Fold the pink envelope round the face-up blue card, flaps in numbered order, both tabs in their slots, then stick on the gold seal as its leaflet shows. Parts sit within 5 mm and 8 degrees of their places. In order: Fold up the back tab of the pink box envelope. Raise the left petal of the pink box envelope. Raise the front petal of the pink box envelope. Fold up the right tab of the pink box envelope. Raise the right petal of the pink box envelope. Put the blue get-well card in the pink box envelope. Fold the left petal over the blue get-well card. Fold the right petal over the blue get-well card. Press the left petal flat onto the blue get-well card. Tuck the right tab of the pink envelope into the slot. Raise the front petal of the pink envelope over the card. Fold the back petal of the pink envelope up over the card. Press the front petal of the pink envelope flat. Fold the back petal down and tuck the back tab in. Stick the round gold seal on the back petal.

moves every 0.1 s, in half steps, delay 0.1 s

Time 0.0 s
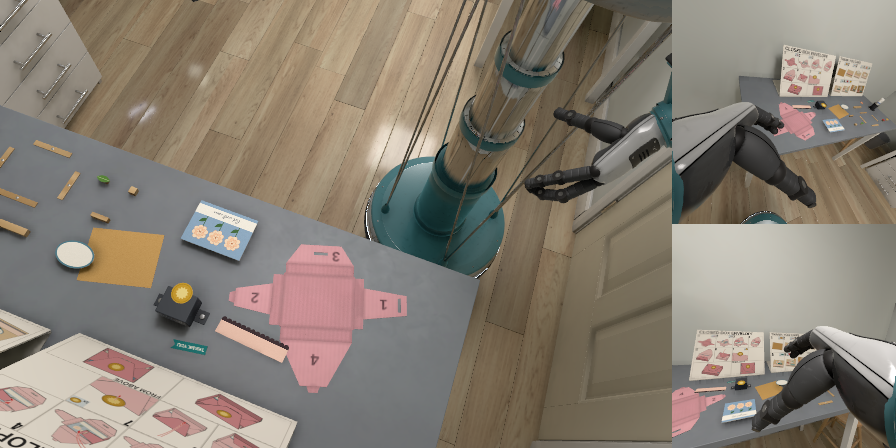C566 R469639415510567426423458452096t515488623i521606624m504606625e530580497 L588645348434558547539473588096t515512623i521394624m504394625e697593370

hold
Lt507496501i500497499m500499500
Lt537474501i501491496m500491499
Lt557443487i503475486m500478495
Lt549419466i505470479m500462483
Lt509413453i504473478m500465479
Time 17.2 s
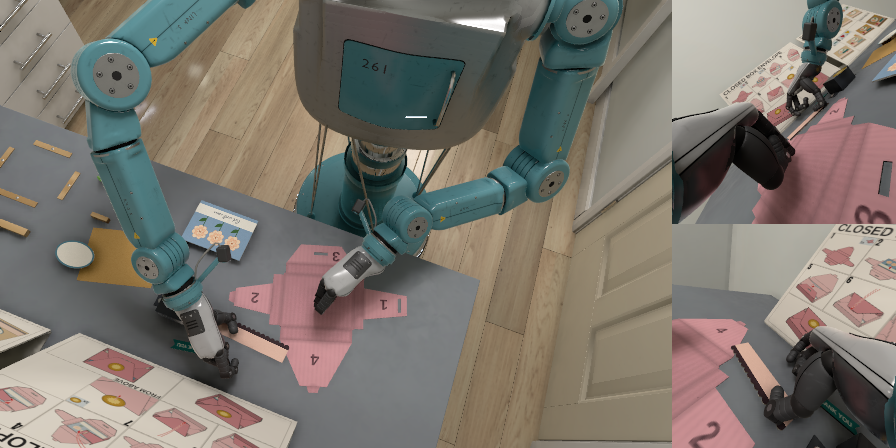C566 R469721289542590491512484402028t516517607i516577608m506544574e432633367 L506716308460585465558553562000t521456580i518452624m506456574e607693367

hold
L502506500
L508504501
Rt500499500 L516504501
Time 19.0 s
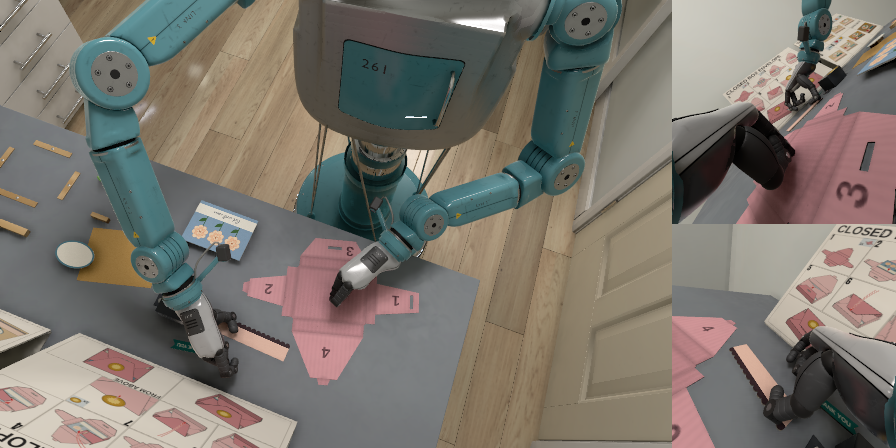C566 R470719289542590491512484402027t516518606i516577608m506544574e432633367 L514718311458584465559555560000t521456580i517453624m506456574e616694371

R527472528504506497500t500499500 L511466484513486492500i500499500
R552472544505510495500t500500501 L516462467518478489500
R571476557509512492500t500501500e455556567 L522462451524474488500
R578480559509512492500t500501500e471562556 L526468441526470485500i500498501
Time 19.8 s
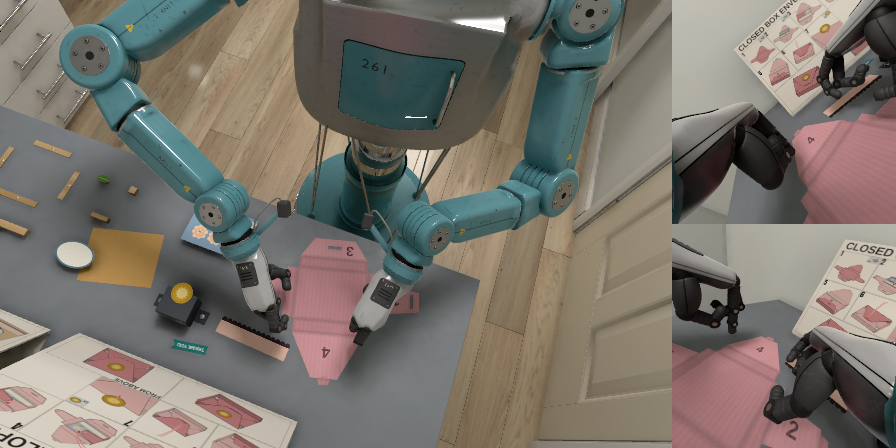C566 R494711307547588491496492400027t516518607i516577608m506544574e422646383 L523707294482597482541524588000t521456580i518452624m506456574e606687355

R548504528505508495500 L513496461515484491500
R527504516 L506498479507492495500
R511502506
R502500502
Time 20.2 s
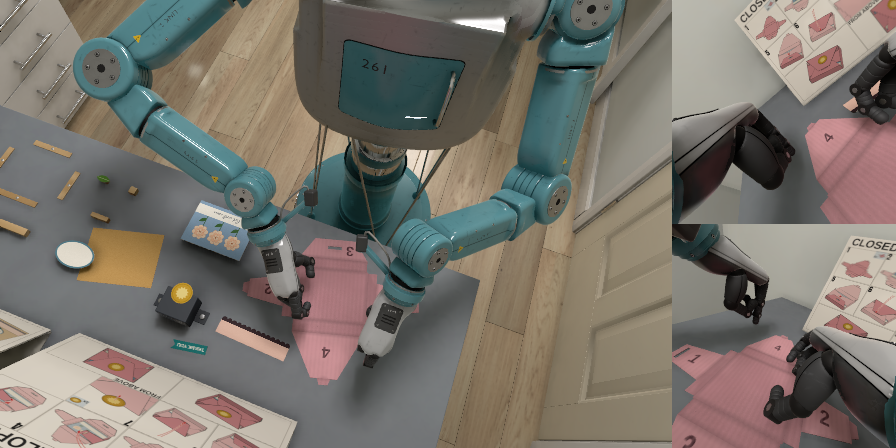C566 R503711312549587491491495400027t516518607i516577608m506544574e424652383 L525706287489599490532514594000t521456580i518452625m506456574e600683350

hold
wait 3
L502500500
hold
hold
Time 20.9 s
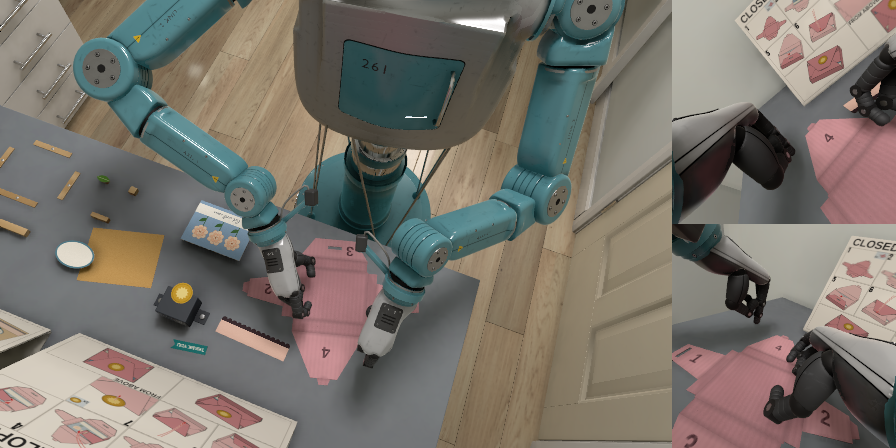C566 R503711312549587492492495400027t516518607i516577608m506544574e424652383 L525706287489599489532514594000t521456580i518452625m506456574e600683350

hold
Lt500500502i499497501
Lt499502518i498483504
Lt497519538i497467504
Lt495542540i498452499
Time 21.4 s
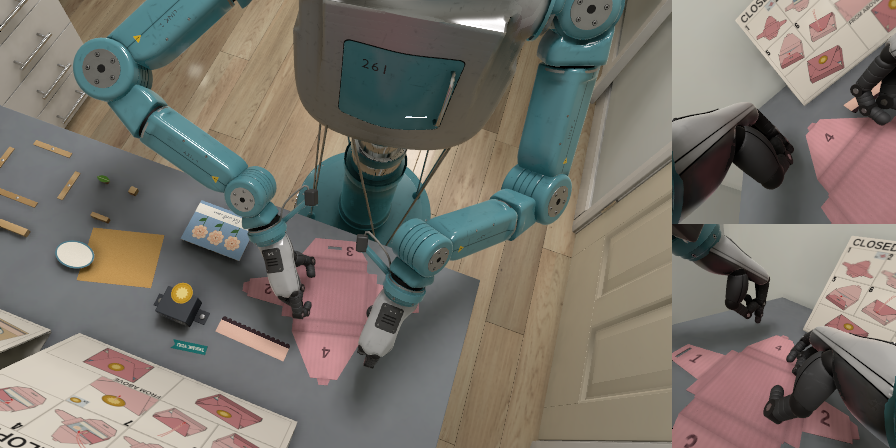C566 R503711312549587492492495400027t516518607i516577608m506544574e424652383 L526706287489599489532514594000t520456592i516442627m506456574e600683350

Lt496551523i500464497
Lt498535506i501475495
Lt499518499
Lt499508499
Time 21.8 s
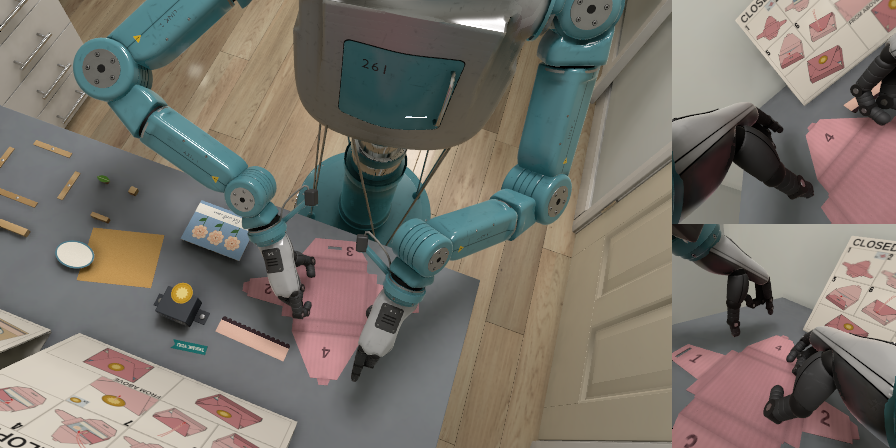C566 R503711312549587492492495400027t516518607i516577608m506544574e424652383 L526706287489599489532514594064t516506624i515398625m506456574e600683350

hold
Lt500498500i500501500
R504502499 L498500498t500491501i500506502
R510506500 L495498497502498498500t500486501i500511501
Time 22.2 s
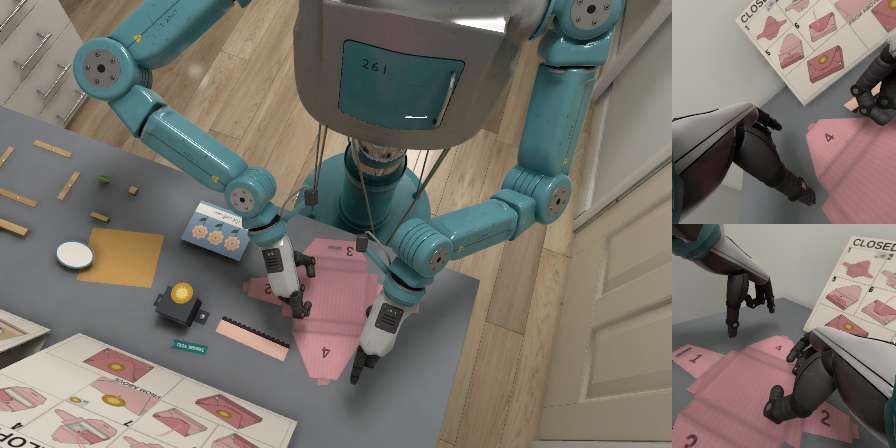C566 R503711312549587492492495400027t516518607i516577608m506544574e424652383 L526706287489599489532514594069t515509624i516396624m506456574e600683350

R516512501502500500500 L490498492t500487497i500515498
R520516500504500499500 L486498488502498498500t500488491i500511496
R520520498504500499500 L483498487504498497500t501487484i500510489
R520522498 L483498487504498497500t500491486i500512485
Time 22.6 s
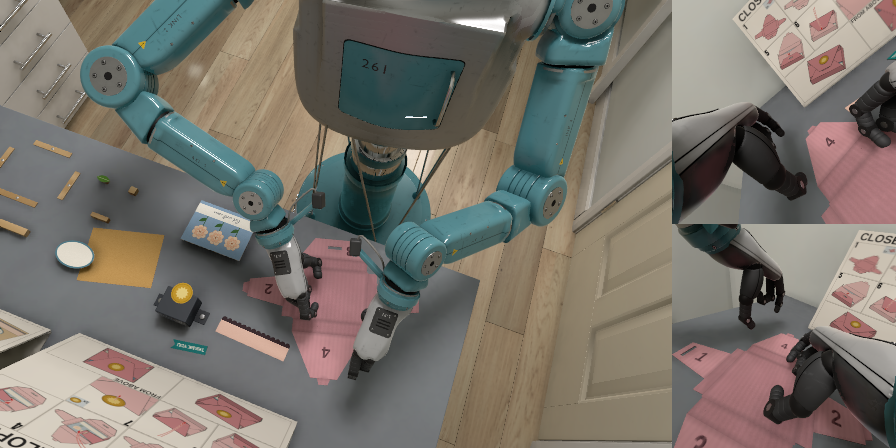C566 R507714312550586493492497400027t516518607i516577608m506544574e426654381 L523706285490599490531512594042t516491619i516413622m506456574e597682348

R516524499504500499500 L483500487504496497500t501490491i501511488
R514524500 L484502489t501490496i501509493
R508522501502502502500 L483502487502498498500t500497500i499498500
R506518501502502502500 L481504487502498498500t500495498i501505498m500500498
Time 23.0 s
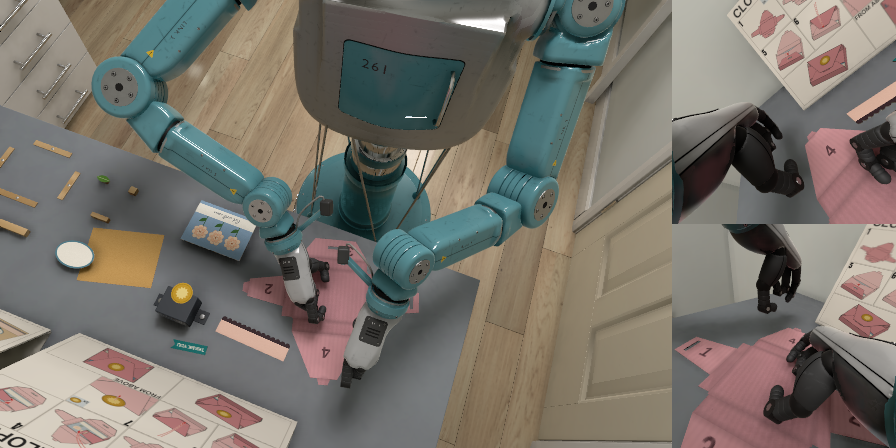C566 R510719312550586495492499400027t516518607i516577608m506544574e430657380 L520706283492599493529509595022t517478607i516427608m506456574e592679346

R502520500502500500500 L481506487504498497500t500501500i501504500m500501500
R502524500 L484510489504498497500t501499499i501506499m500500501
R500520500 L485512486502498498500t500499500i500502500m500500501
Rt500499500e502500498 L483514487502498498500t500496499i500504498m500500499
